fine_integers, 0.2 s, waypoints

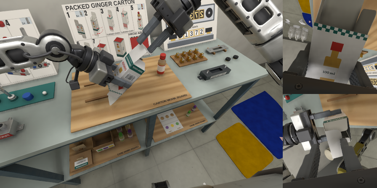R 442 -79 268, -11 70 -70, 11 -69 -71, 36. L 431 -5 155, 11 -70 -70, 99 16 0, 55. Base. Head -9 51. Camera 115 -12 451, 62 -10 -78, -16 -99 0
44185,-7892,26787,-23450,-1839,798,3605,43085,-458,15488,15941,18730,-6632,5505,0,0,0,-1567,8891

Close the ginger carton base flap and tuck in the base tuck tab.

44296,-7141,25258,-23479,-1848,802,3233,43069,-478,15484,15949,18729,-6637,4509,-9,0,-2,-1553,8869
